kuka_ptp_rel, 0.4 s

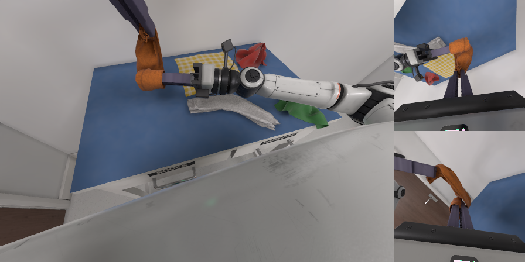R joints 53 57 -67 121 137 -7 163, 476 -9 901, 41 91 -2, 58 -27 -77, 4. L joints 124 21 -88 100 96 -76 53, 484 -28 1015, 50 -28 -81, 50 87 0, 8. Torso joints 184. Base. Head -19 58. Camera 135 -22 1138, 50 -17 -85, -32 -95 0

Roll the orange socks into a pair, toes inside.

R: PTP_REL {A1 -0.13, A2 0.02, A3 -0.03, A4 -0.06, A5 2.66, A6 0.03, A7 3.01}
R: GRIP(4.5)
L: PTP_REL {A1 -0.24, A2 0.09, A3 -0.16, A4 0.43, A5 -0.34, A6 0.23, A7 0.32}
L: GRIP(7.7)
